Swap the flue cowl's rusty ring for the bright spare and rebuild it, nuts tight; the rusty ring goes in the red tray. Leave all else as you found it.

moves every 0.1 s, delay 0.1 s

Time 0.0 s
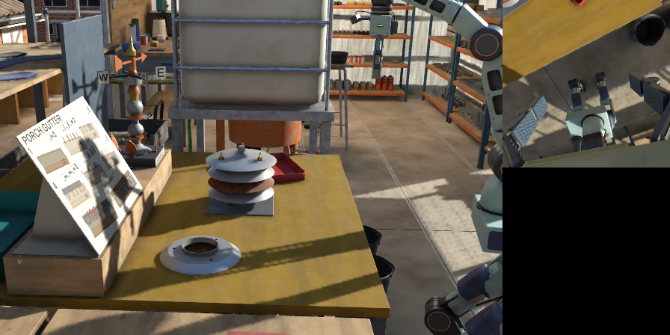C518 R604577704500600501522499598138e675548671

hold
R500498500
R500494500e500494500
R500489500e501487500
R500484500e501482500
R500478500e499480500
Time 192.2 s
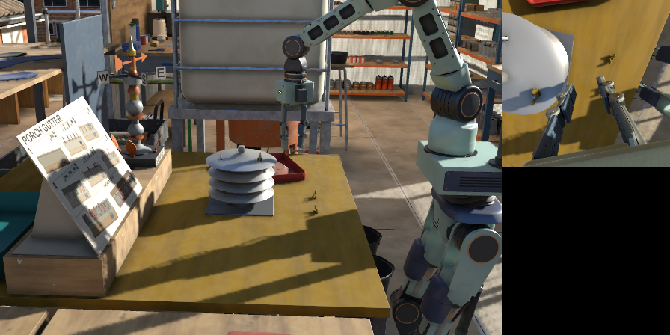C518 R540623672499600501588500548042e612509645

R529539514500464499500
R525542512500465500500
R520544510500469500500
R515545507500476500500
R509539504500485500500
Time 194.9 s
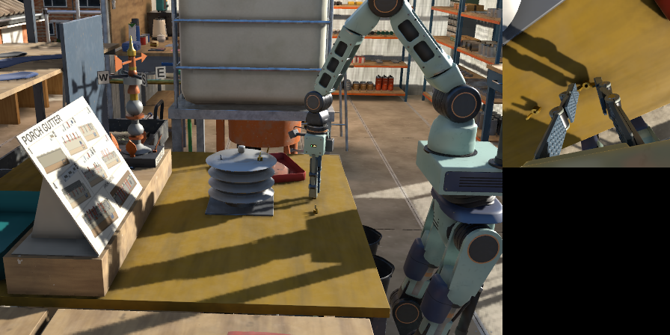C518 R557662680500600501528499596033e597517657

R500482500500499500500
R497468500500496500500
R491458500500493500500
R485456501500488499500
R481459502500484499500e516491497
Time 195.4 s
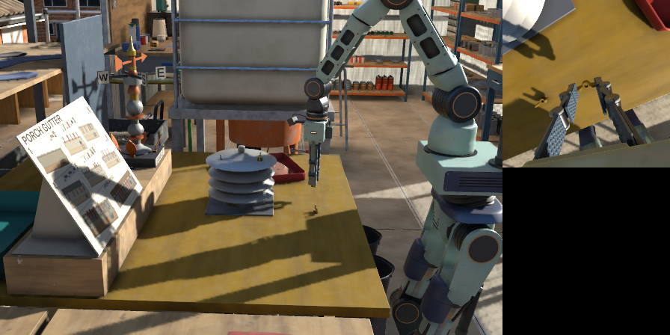C518 R555650680499600501523500597033e605511656

R479464502500482500500
R478468502500481500500
R476470502500481500500
R474471502500481500500
R472473502500481500500
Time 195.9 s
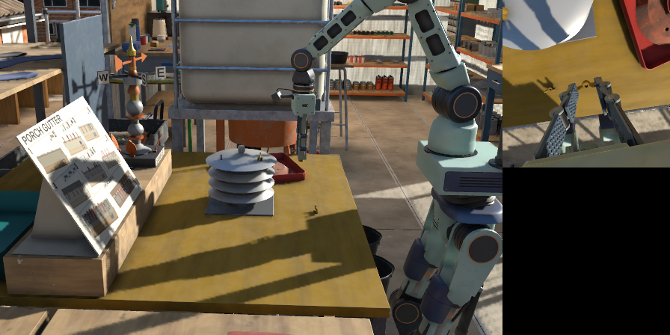C518 R544630681500600501490499600033e611508656

R471474503500481500500
R470476503500482500500
R470478503500482500500
R468480503500481501500
R466482503500481501500
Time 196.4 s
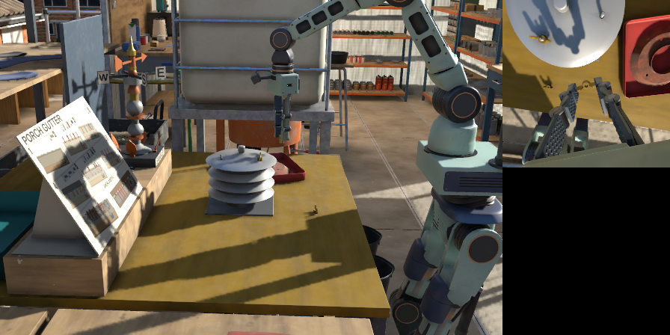C518 R528616682501600501457499590033e605511658

R464484503500482500500
R461488503500483500500
R458496504500485501500
R458503505499488501500
R470509503499493501500
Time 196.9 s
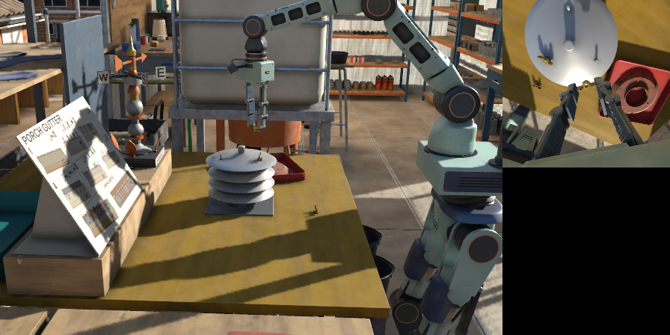C518 R508609684501600501430500571033e591522662

R485513501500497501500
R496508500
hold
hold
hold
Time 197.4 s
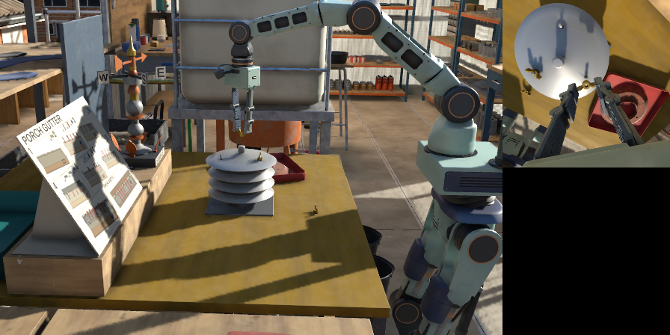C518 R500613684500600501425499566033e584529664

R500507500
R500514500
R500517500
R500515500
R501511500
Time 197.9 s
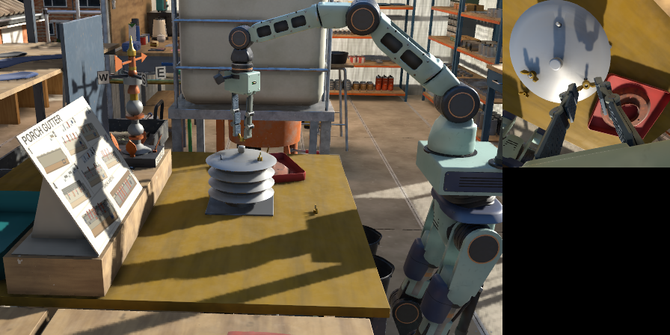C518 R500618685500600501425500566033e584530664

R500506500
R500504500
R500505500
hold
hold
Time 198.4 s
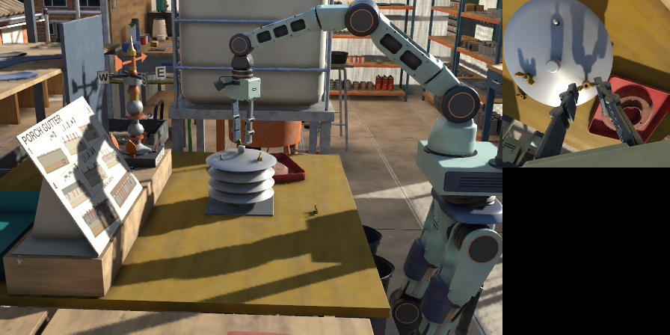C518 R500622685500600501425500566033e583531664

hold
R500503500
R500505500
R500506500
R500505500500504500500
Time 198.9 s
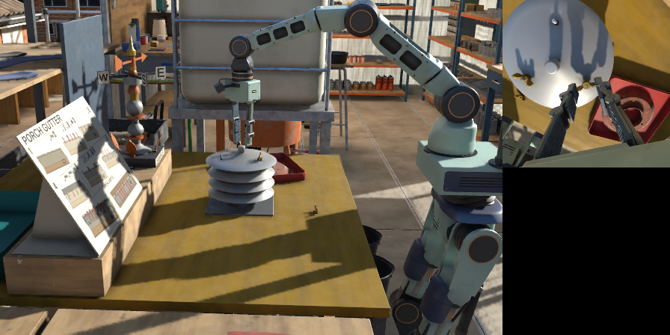C518 R500624684500600501425499566033e583531664

R500503501500521500500
R500503501500540500500e497502488
R500503501500550500500
R500503501500552500500
R500504501500552499500
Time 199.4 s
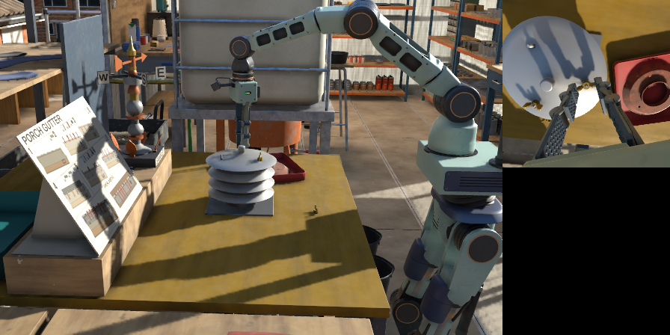C518 R500624684499600501474499597033e582532660

R500504501500549499510
R500504501500532500508
hold
hold
R499499500
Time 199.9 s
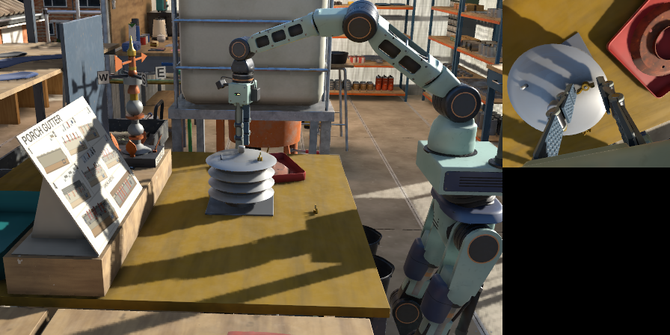C518 R500625685499600501530500595041e581533657

R492499502
R487500504
R486500505
R489500504
R494500502500500500500
